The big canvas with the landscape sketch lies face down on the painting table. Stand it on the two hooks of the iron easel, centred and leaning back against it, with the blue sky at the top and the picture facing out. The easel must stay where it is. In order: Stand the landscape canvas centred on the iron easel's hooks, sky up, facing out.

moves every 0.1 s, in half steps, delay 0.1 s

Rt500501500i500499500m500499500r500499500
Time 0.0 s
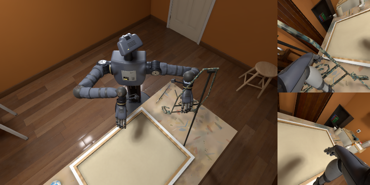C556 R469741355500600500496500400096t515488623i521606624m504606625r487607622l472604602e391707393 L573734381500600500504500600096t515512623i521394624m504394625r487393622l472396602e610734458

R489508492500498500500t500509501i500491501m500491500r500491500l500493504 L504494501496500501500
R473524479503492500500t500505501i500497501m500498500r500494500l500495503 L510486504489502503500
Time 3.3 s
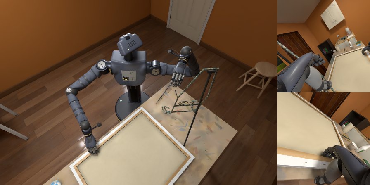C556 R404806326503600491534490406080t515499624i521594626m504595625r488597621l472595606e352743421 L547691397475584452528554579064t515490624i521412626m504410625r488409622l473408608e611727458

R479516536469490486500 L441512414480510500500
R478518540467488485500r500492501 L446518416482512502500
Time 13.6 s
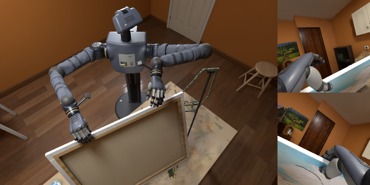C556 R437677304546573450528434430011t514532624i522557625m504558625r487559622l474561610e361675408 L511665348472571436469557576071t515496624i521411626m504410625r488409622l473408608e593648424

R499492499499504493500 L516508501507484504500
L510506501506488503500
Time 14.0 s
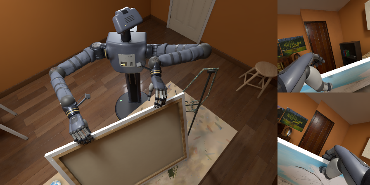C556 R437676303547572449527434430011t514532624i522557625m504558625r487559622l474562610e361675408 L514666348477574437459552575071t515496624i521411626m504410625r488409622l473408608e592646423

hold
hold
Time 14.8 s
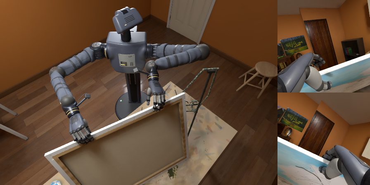C556 R437676304547572449527434430011t514532624i521557625m504558625r487559622l473561610e361675408 L512673343484577438459552575059t515491624i521416626m504417625r488416622l473417609e585645416

L494522483t500496500i500505500m500505500r500505500l500504500e489492492
L498514487t500496500i500505500m500505500r500505500l500504500e490486499
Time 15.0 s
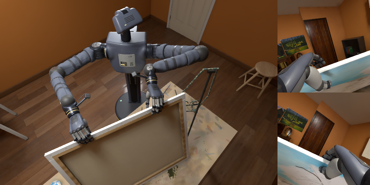C556 R437676304547572449527434430011t514532624i521557625m504558625r487559622l473561610e361675408 L511676340484577438459552575054t515488624i521419626m504420625r488419622l473420609e584644415

L500506494t500496500i500505500m500505500r500505500l500504500
Lt500496500i500505500m500505500r500505500l500504500
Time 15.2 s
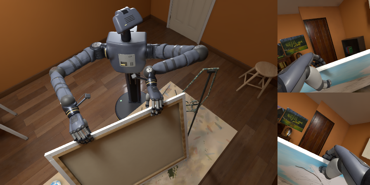C556 R437676304547572449527434430011t514532624i521557625m504558625r487559622l473561610e361675408 L511678339484577438459552575048t515486624i521422626m504423625r488422622l473423609e584643415

Lt500496500i500505500m500505500r500505500l500504500
Lt500496500i500505500m500505500r500505500l500505500
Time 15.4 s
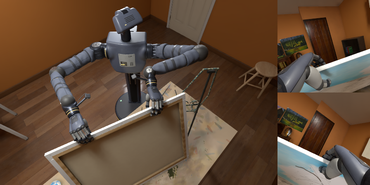C556 R437676304547572449527434430011t514532624i521557625m504558625r487559622l473561610e361675408 L511678339484577438459552575043t515484624i521425626m504426625r488425622l473425609e584643415

Rt509534485l498491498 Lt500496500i500506500m500505500r500505500l500504500
Lt500495500i500506500m500505500r500505500l500505500
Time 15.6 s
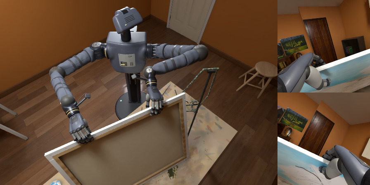C556 R437676304547572449527434430011t514532624i521557625m504558625r487559622l473561610e361675408 L511678339484577438459552575038t515481624i521428626m504429625r488428622l473428609e584643415

Lt500495500i500506500m500505500r500505500l500505500
Lt500495500i500506500m500505500r500505500l500505500
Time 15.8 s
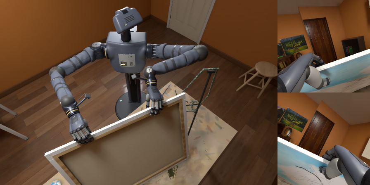C556 R437676304547572449527434430011t515532624i521557625m504558625r487559622l473561610e361675408 L511678339484577438459552575032t515479624i521432626m504432625r488431622l473430609e584643415

Lt500495500i500506500m500505500r500505500l500505500
L499500499t500495500i500506500m500505500r500505500l500505500
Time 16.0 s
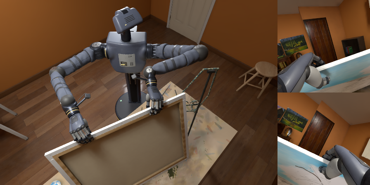C556 R437676304547572449527434430011t515532624i521557625m504558625r487559622l473561610e361675408 L511678339484577438459552575026t515476624i521436626m504435625r488434622l473434609e584643415

Lt500495500i500506500m500505500r500505500l500505500
Lt500495500i500501500m500505500r500505500l500505500
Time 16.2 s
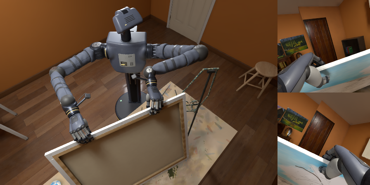C556 R437676304547572449527434430011t515531624i521557625m504558625r487559622l473561610e361675408 L511678339484577438459552575020t515473625i521439626m504438626r488437622l472437609e584643415

Rt509534485i499487495l499491498 Lt500495500m500503500r500505500l500505500
Rm500495498 Lt499495500m500500499r500503500l500501500
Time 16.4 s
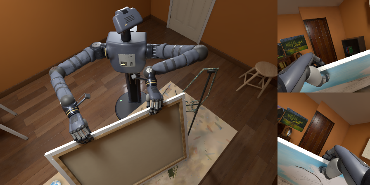C556 R437676304547573449527434430011t515531624i521557625m504558625r487559622l473561610e361675408 L511677339484577438459552575015t516470625i521440626m504440626r488440622l472439609e584643415

Lt500494499i500506499m500503499l500501500
Lt502480493i499513496m500506497r500504499l501502499
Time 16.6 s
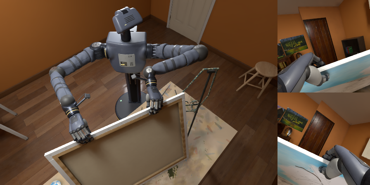C556 R437676304547572449527434430011t515531624i520557625m504558625r487559622l473560610e361675408 L511678339484577438459552575015t515469625i521439626m504440625r487441622l472440610e583643415

Rm500495497 Lt503468486i499519493m500510496r501506498l501503499
Rt510534485 Lt504465483i499519491m500511495r501507497
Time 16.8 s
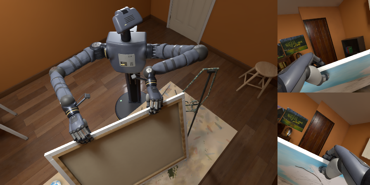C556 R437676304547572449527434430011t515531624i520557625m504558625r487558622l473560610e361675408 L510678339484577438459552575010t515467624i521442625m504442625r488441622l473440609e584643415

Lt504465483i499520491m501511495
hold
Ri500488495 L503500500m501511496
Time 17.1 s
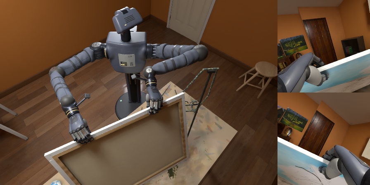C556 R437676304547572449527434430011t515531624i520557625m504558625r487558622l473560610e361675408 L510678339484577438460552575010t515467624i519442625m504442625r488442622l472440609e584643415

L506500500
hold
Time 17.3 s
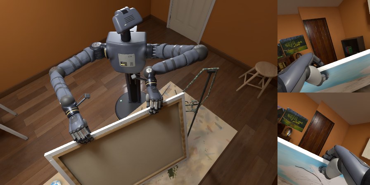C556 R437676304547572449527434430011t515531624i521557625m504558625r487558622l473560610e361675408 L510678339484577438460552575010t515467624i518443625m504442625r488442622l472441609e584643415

hold
hold
R490492504503504497500m501496498 L496496507501500501500
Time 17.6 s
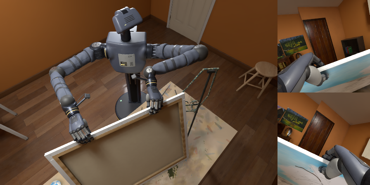C556 R437676304547572449527434430011t515531624i522557625m504558625r487558622l473560610e361675408 L511678339484577438460552575010t515467624i518443625m504442626r488442622l472441609e584643415

R476486516506502497500 L485488516504502504500
R459470533511504497500 L469474529507504507500
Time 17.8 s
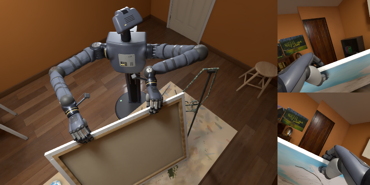C556 R436676305547574451528435429011t516531624i522557625m504558625r487558622l473560610e360675409 L510677340483578440460551576010t515468624i518443625m504442625r488442622l472441609e583643416

R445458550518506498500m500496498l498492498 L458460540510504510500r500505498l499502500
R440450561524506498500 L455454546513506513500
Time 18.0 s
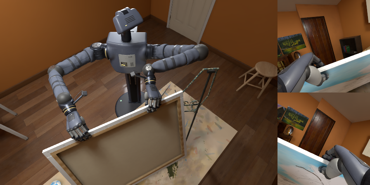C556 R431673309546577456528440425011t515531624i522557625m505558625r487558621l474560610e357673412 L505674344479579443460546579010t515468624i518443625m504443626r488442622l472441609e582640416

R445450561527506498500r501493497 L461454543514508514500
R457454553530508498500 L473460533516508515500
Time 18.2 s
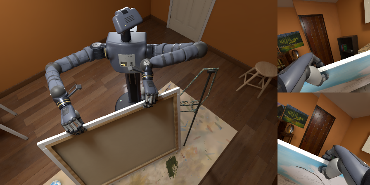C556 R425668317545581463528448419011t516531624i522557625m504558625r487558621l473559610e354670416 L500670349474581448461540583010t515468624i518443625m504443625r487442621l471441609e581637417

R469462543533508498500 L485466521517508517500t505464483i502518492l501503499
R479468527534508497500t509535484m500497499r501494497 L494472509517506517500
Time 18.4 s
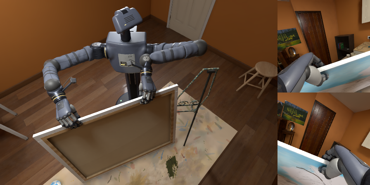C556 R421665321544585471526457414012t516530624i522556625m504557625r488558621l473559610e353667418 L498666351468583454461533586010t515468624i519443625m504443626r487442621l471441609e582636419

R486474514534508497500 L499476499517506517500
R496480501530506496500t509536484i498490496r501495498l498494498 L503482489513504515500i498517493l500503500
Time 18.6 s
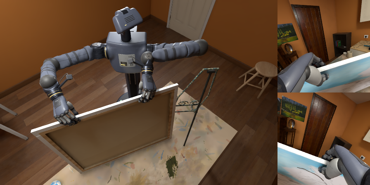C556 R420662323544588481524468409012t516530624i522556625m504557625r488557621l473559610e355664417 L498664351462584460462525589010t515468624i522443625m504443626r487442621l472441609e583637420

R501486490523504494500r501496498 L507488482510502513500e510518496
R504492484517504494500i499490496 L510492482506500508500
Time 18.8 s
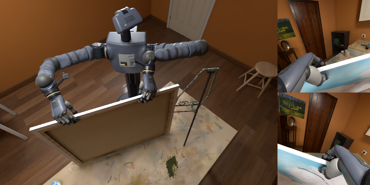C556 R420661323545589488524475406012t516530624i520556625m504557625r488557620l473558609e358662414 L498663349458583464462520591010t514468624i520443625m504443626r487442621l472441610e584639419

R506494483511504494500l499493498 L508496483504498507500
Rr500497499e514488491 L506498491i501518492l500505499
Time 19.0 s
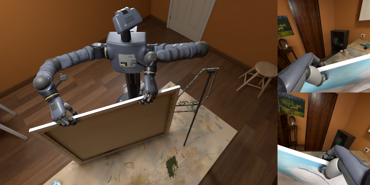C556 R420661321546588492523479405011t516530624i520556625m504557625r489558620l473558609e360661412 L499663347456583466462517591010t514468624i519443625m504443626r487442621l472441610e584639419

Rt508536484
L501498504499498501500
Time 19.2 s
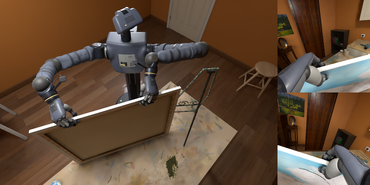C556 R421661320546588492523479405011t516530624i521556625m504557625r488558620l473558609e361660412 L499663347456583466462517591010t515469624i522444625m504443626r487442621l472441610e584640419

Li498516493m500509495
L500498503
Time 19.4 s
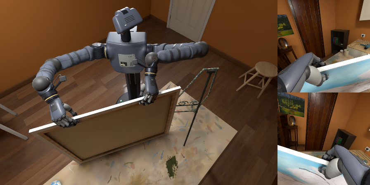C556 R420661320546588492523479405011t516530624i521556625m504557625r488558620l473558609e360661412 L499663347456583466462517591010t515469624i523444625m504443625r487442621l472441610e584640419

hold
R501494501 L500494503
R501486501e504480499 L500486503e500488500
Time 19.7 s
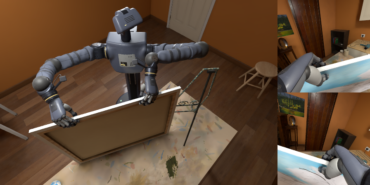C556 R421661320546588492523479405011t516530624i521556625m504557625r488558620l473558609e361660412 L499663347456583466462517591010t515469624i523444625m504443625r487442621l472441610e584640419

R501472501l500493498e504466499 L500472503e500474500
R500456503e504458499 L500458506e500462500
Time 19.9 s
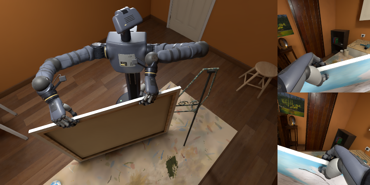C556 R421659320546588492523479405011t516531624i521556625m504557625r488558620l473559609e361657412 L499661346456583466462517591010t515468624i523443626m503443625r487442621l472442610e584637419

R500448506501502499500e506456497 L500448506t505464483i497517493m501509496r501504499l501506499e499458501
R500450506l500492498e506456497 L501448504e499458501
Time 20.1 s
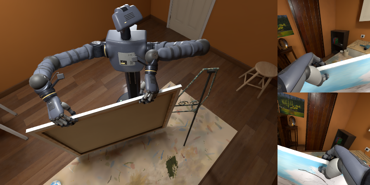C556 R421654320546588493524480405011t516531624i521557625m504558625r488558621l473559609e361653411 L499655347456583466462517591010t515468624i522443626m503443625r487443621l472442610e584633419

R500456503e501460499 L501454504e499460501
R500458503e500460500 L501458501i498518492e500460500
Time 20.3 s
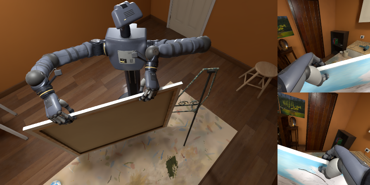C556 R421649320546589493524480405011t516531624i521557625m504558625r488558621l473559610e362649411 L499651347456583466462517591010t515468624i521443626m504443625r488442622l472442610e584629419

R500460503e500460500 L501460501e499460499
R499458504e500460500 L500458503e499458499
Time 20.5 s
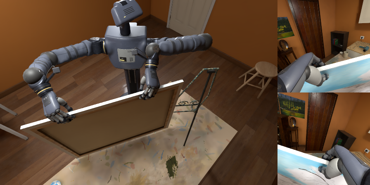C556 R421645320546589493524480405011t516531624i521557625m504558625r488558621l473559610e361645411 L499647346456583466462517591010t514468624i519443626m504443625r488442622l471442610e584625419

R499458504e500458500 L500458506t506464483l502507498e499458499
R499454504t507535484e500456500 L500456506e499456499
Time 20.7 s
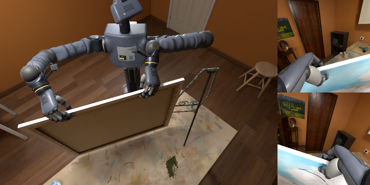C556 R421641320546588493524480405011t516531624i521557625m504558625r488558621l473559610e361641411 L499642347456583466463517591010t514468624i518443625m504443625r488443622l471442610e584621419

R500454503501506499500e500456500 L501456504499496501500e499456499
R499452501e501454499 L501452501499494501500e497454500
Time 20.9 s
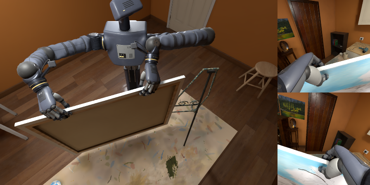C556 R421636320546589493524480405011t516531624i521557625m504558625r488558621l473559610e361636411 L499638347456583466463517591010t514468624i518443625m504443625r488443622l471443610e584616419

R499458501e500458500 L501456501e497456500
R499456504e500458500 L501456504e499458501
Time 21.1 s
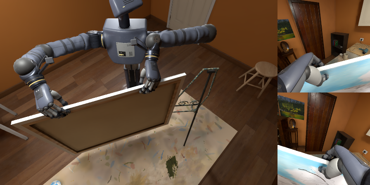C556 R421632320546589493523480405011t516531624i521557625m504558625r488558621l473559610e362632411 L499633346456583466462517591010t514468624i518443625m504443625r488443622l471442610e584612419

R499458504l501492497e500460500 L501460504e500460500
R499456504e500458500 L501458504e500458500
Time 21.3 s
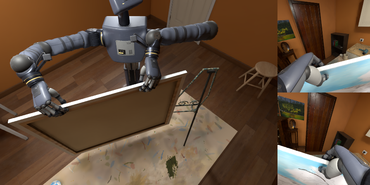C556 R421628320546589493523480405011t516531624i521557625m504558625r488558621l473559610e361628411 L499629347456583466462517591010t514468624i518443625m504443625r488443622l471442610e584608419

R499458504r500497499e500458500 L501458504e500458500
R500462503e499460501 L501462504i502518492l504507498e500460500
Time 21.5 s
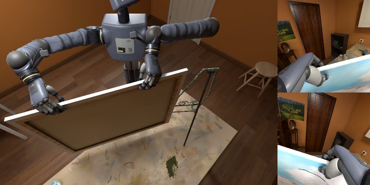C556 R421624320546589493523480405011t516531624i521557625m504558625r488558621l473559609e361623411 L499625347456583466462517591010t514468624i518443625m504443625r488443622l471443610e584604419

R499472501e496466501 L500472503499494501500e501466499
Rt506535484e496482501 Le500480497
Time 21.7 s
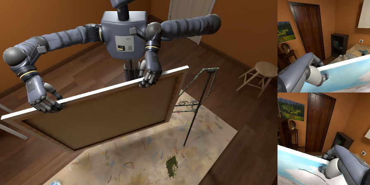C556 R421621320546589493523480405011t516531624i521557625m504558625r488558621l473559609e361620411 L499623347456583465462517591010t515469624i522443626m504443625r488443622l472442610e584600419

L500494503i498517493l502506498
R500498503
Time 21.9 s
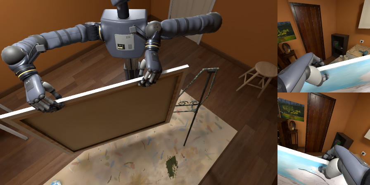C556 R421621320546589493523480405011t516531624i521557625m504558625r488558621l473559609e361620412 L499623347456583465461517590010t515469624i522444626m504443625r488443622l473442610e584599418

hold
hold
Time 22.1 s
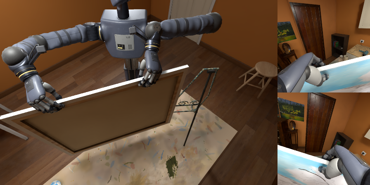C556 R421621320546589493523480405011t516531624i521557625m504558625r488558621l473559609e361620412 L499623346456583465461517590010t515469624i521443626m504443625r488443622l472442610e584599418

R495482520501502499500 L492484526500494503500
R486472537501500499500 L483474548500490503500
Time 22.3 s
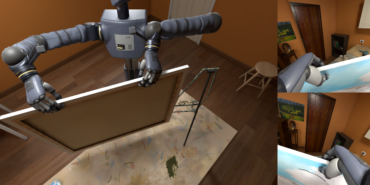C556 R420621321546589493524480405011t516531624i521557625m504558625r488558621l473559609e360619412 L499622348456583465460517590010t515469624i521444626m504443625r488443622l472442610e584599419

R481460557501498499500 L475462574501490501500
R481456574504496499500 L474456592501490501500
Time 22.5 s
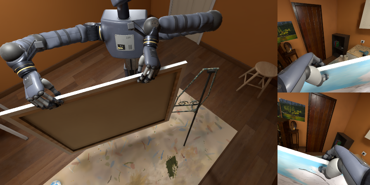C556 R419617326546589494526481405011t516531624i521557625m504558625r488558621l473559609e358619415 L496619354456583465458516589010t514469624i521444626m504443625r488442622l472442610e582595421

R489452585506496497500 L484454602501490501500e495464531
R504456588506498497500 L501456602501492501500t507463482m500508496e503474537
